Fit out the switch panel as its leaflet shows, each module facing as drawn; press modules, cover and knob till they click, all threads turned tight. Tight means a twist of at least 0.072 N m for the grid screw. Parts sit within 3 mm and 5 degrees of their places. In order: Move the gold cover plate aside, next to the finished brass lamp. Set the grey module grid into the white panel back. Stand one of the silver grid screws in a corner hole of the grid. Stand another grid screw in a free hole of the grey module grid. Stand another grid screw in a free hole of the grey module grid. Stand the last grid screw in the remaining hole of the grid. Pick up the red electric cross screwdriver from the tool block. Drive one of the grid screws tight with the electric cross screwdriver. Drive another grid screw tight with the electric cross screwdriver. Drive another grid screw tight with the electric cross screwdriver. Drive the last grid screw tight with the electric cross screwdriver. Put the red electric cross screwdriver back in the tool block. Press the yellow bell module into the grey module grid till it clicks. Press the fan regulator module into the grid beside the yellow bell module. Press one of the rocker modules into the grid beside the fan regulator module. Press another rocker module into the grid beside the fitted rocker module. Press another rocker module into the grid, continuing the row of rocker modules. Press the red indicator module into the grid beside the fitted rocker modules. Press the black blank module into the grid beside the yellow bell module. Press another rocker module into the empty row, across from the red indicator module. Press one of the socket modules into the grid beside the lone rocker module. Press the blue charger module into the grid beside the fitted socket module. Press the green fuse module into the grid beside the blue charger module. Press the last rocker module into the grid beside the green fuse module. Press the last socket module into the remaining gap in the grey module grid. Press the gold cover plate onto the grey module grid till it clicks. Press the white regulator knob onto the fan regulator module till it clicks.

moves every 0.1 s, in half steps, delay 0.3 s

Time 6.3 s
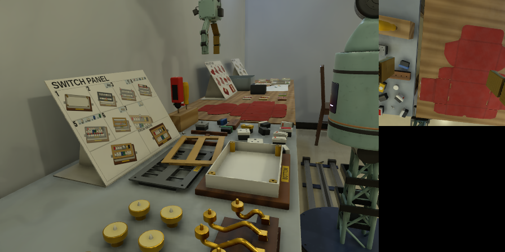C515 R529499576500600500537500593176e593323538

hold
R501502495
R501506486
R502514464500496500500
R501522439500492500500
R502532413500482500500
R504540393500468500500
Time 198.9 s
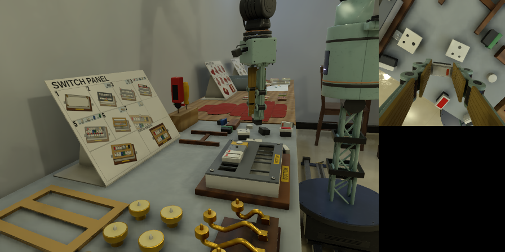C515 R556549463501600502482498598043e588354487

R447488387495450503500
R446486385495452503500
R446488385497452502500
R446490385495452503500
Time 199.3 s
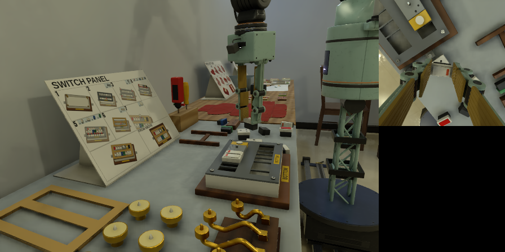C515 R545546439501600502448499586043e591361478

R446490385495452503500
R446494385495458503500
R448502389495464503500
R458526413495476503500
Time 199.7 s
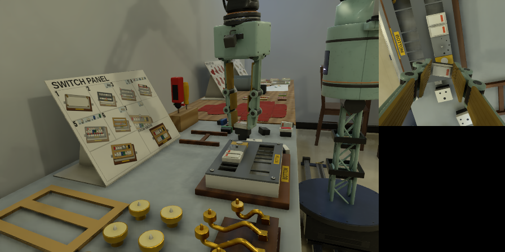C515 R534543414501600502421500561043e592373469

R470542441493488504500
R483544468
R494532490
R498520501
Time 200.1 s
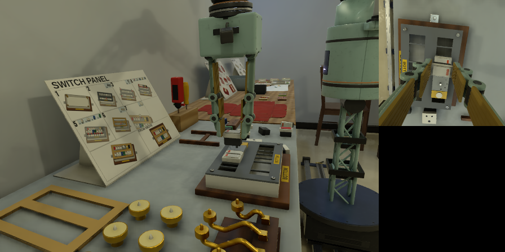C515 R524544391502600503407501538043e591399460

R499516503
R498508501500500500500
hold
R500500500
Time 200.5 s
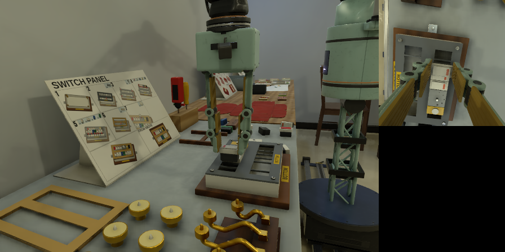C515 R522550388500600500407500537043e591402459

hold
hold
hold
R500512500
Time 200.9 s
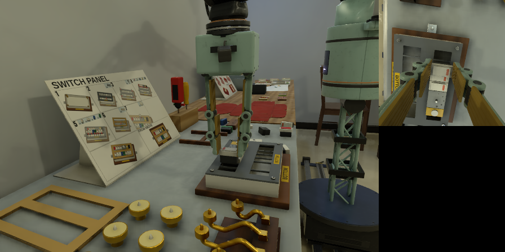C515 R522551388500600500407500537043e591402459

R500522500
R500530500
R500528500
R500526500
R501524502
